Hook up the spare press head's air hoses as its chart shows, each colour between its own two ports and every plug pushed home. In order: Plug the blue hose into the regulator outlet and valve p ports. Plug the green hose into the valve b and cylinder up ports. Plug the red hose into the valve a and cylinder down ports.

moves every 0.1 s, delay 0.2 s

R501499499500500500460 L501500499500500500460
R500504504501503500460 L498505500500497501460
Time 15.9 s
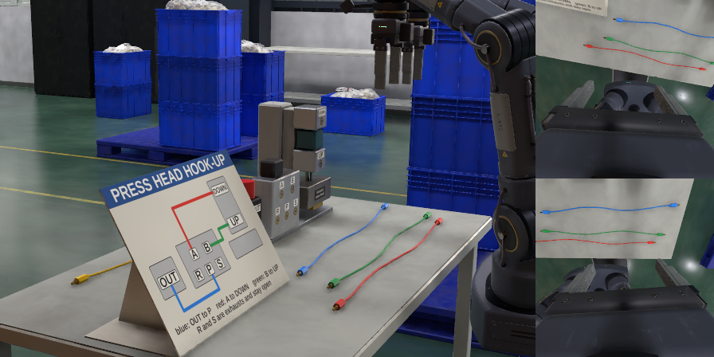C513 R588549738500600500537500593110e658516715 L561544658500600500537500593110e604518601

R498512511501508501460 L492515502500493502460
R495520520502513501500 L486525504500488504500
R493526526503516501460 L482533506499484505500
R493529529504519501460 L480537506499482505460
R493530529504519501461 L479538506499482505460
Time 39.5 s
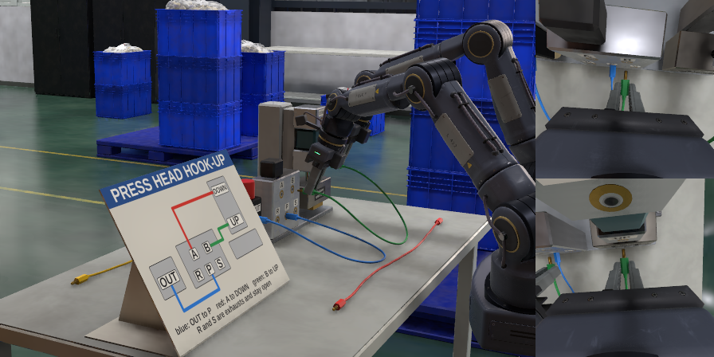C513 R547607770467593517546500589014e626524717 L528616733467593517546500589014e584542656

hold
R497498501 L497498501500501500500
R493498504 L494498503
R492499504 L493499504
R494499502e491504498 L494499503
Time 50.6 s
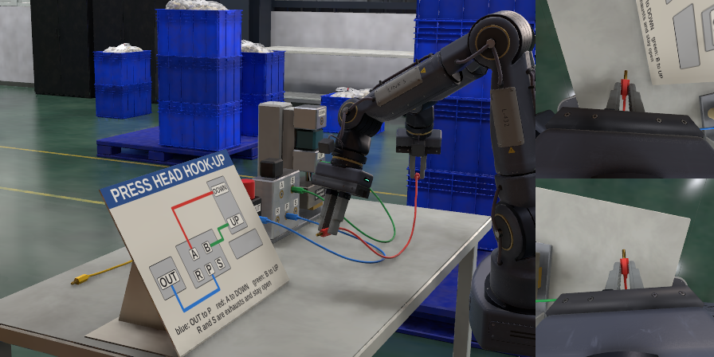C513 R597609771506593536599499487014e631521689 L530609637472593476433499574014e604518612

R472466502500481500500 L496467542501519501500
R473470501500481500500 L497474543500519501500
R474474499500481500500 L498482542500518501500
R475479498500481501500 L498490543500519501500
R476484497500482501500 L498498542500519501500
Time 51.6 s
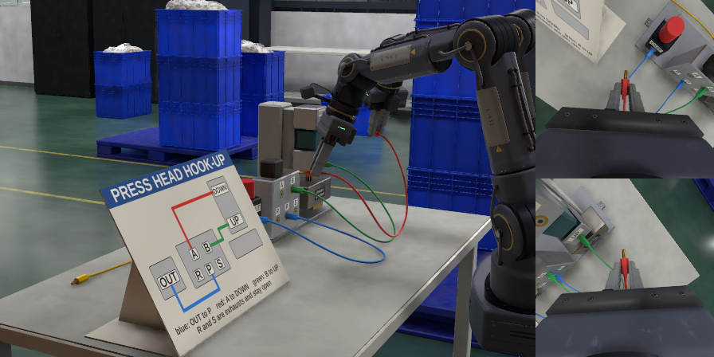C513 R569585771482594531585499553014e639518704 L526595683461592500495498600014e598521627

R481492494500481501500 L501525542500519500500
R482492493500481501500 L500525539500519499500
R482491493500481501500 L500526540500519499500
R480492496500483501500 L497523538500516500500
R478493499500486501500 L493520535500514500500
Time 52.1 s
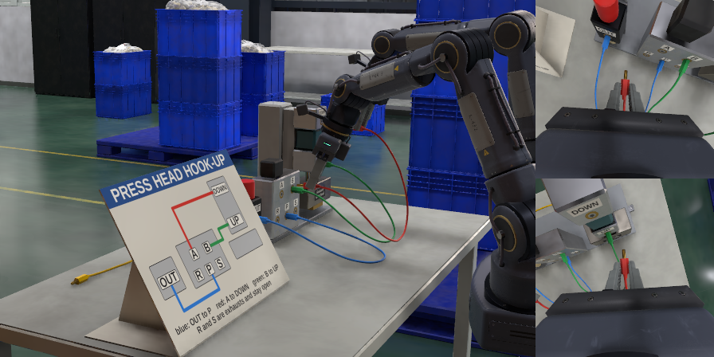C513 R558581769472593523562500579014e638519710 L526608705465593511530500596014e590529640

R479495503500491501500 L488513525501509500500
R482497505 L486506515501504500500
R490499503 L491500506
hold
hold
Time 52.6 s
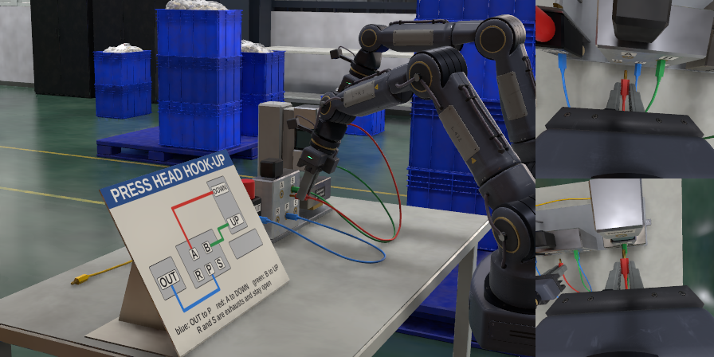C513 R547579770467593517547500588014e630522714 L521616719467593517546500589014e583537648

hold
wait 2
R501498498 L500499498
L500499498500501500500
hold
hold
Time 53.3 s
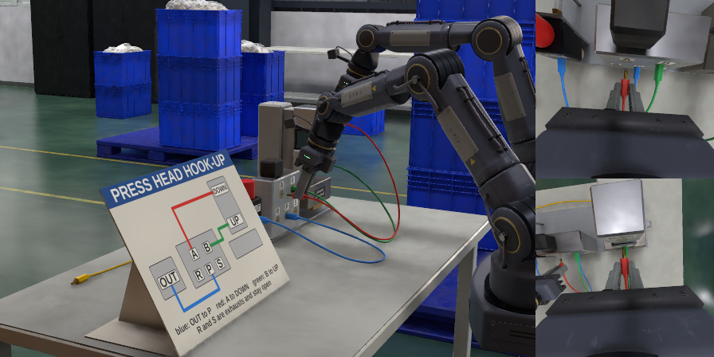C513 R547579770467593517547500588014e630522714 L521616719467593517546500589014e583537648

hold
hold
R497499501501499500500 L497499501
R493499503 L493499503
R492499503500499500500 L491500503
R494499502 L493500503
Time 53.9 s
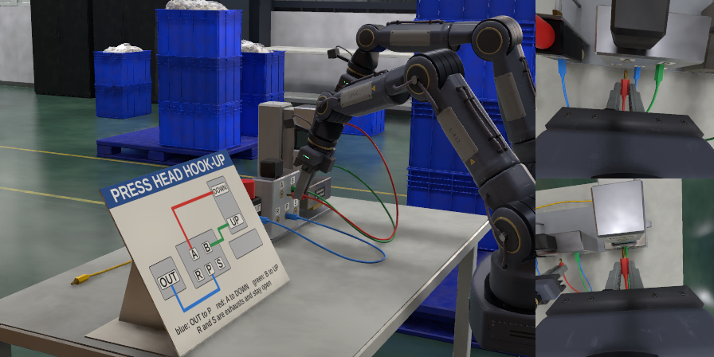C513 R546579771467593518546500589014e629522714 L520616720467593517546500589014e582538648

R495498502 L495499502501499501500
R496498501 L496499502
R497499501 L496499501
R497499500 L496499501
R498499500
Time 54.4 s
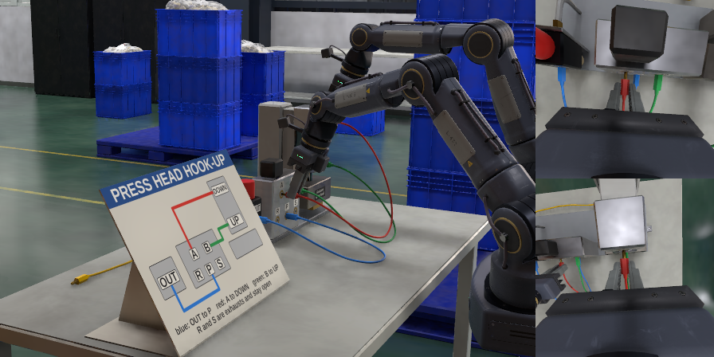C513 R543579772467593517546500589014e625524715 L517616721467593517546500589014e580540650

L497499500
hold
hold
R495500502 L493499502
R491500504 L489499504
R488500505 L488499505
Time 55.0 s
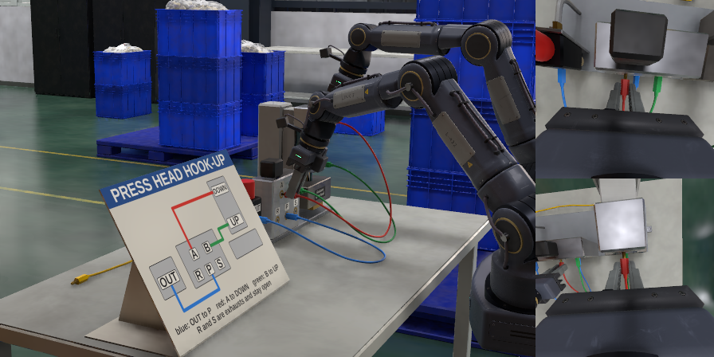C513 R543579773467593517546500589014e624525716 L516616722467593517546500589014e579541651

R489500505 L487499505
R487500506 L485499507
R486500506 L485499507
R489500504 L486499506
hold
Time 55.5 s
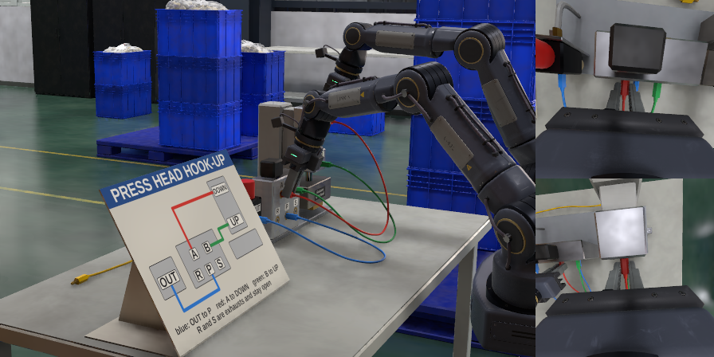C513 R540579774469594516546500589014e619527717 L514616723469594516546500589014e577545653

hold
R494500502 L492499503
R498500500 L497499500
R502500498e508494493 L501499498
R503500497 L503499497
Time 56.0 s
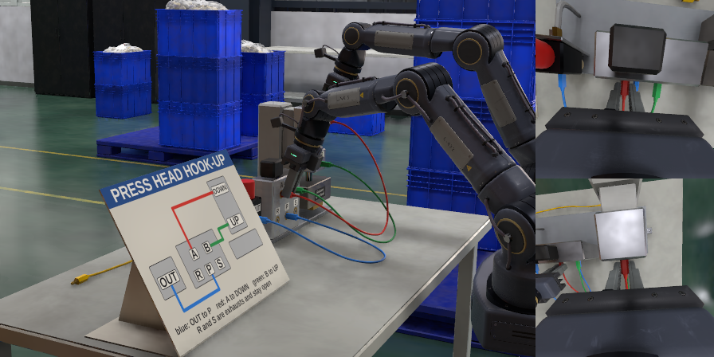C513 R540579774468593517546500589014e621526717 L514616723468593517546500589014e578543652

R503499497 L503499497500500501500
R503499497
hold
hold
R502498498500500500500 L502498498500500500500 B500500500
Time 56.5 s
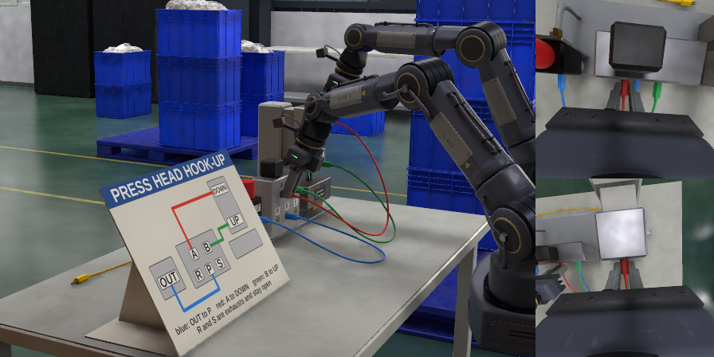C513 R540579774466593518546500589014e622525715 L514616723467593518546500589014e579541651

hold
hold
hold
R502498498500500500512 L502498498500500500512
hold
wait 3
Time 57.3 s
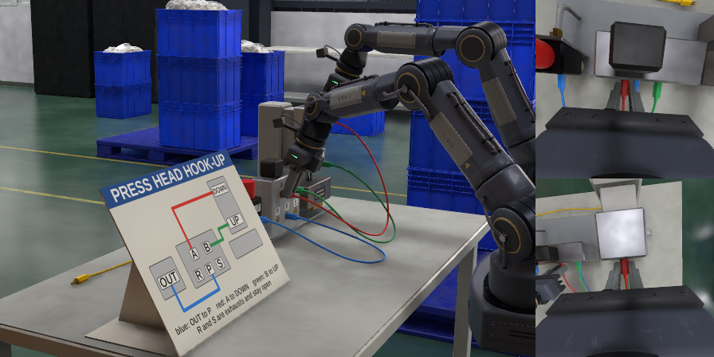C513 R540579774466593517546500589014e622525715 L514616723467593518546500589014e579541651

L501499499
hold
hold
hold
R505489496 L505489497
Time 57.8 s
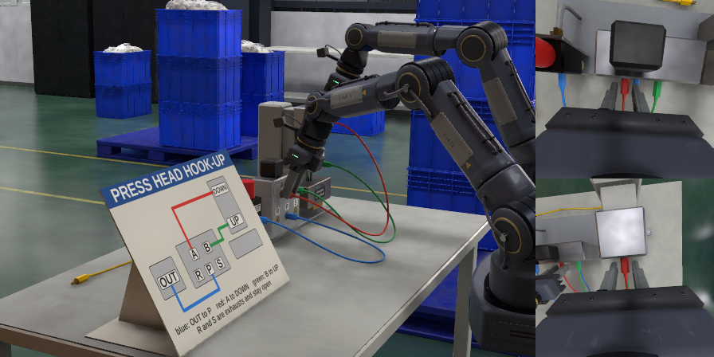C513 R540579774467593517546500589026e622525715 L514616722467593518546500589026e579541651

R511479494500500500540 L510478494500500500540
R518468491500500500540 L517468492500500500540
R522463490500500499540 L522464490500500500540
R525461488500500499540 L526461489500500500540
R527464488500500500540 L527463488
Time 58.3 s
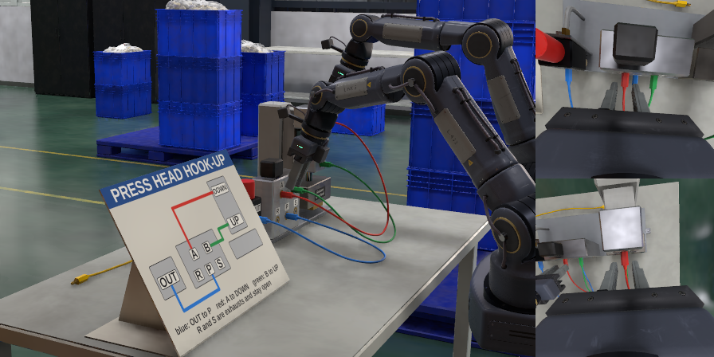C513 R545569771467593517546500589026e629522714 L519606720467593518546500589037e584535646

R526467489500500500530 L526467489
R524471490 L523471490
R519477492 L518478492
R513485494 L513484494
R507492496 L507491496
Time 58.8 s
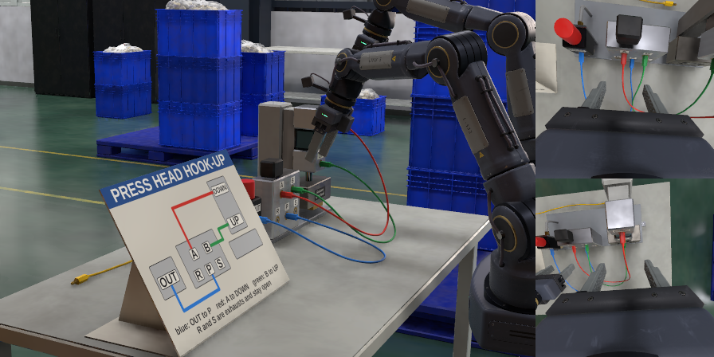C513 R558552766467593517546500589070e641518714 L532589715466593518546500589070e593526637

hold
L501500499
hold
hold
hold
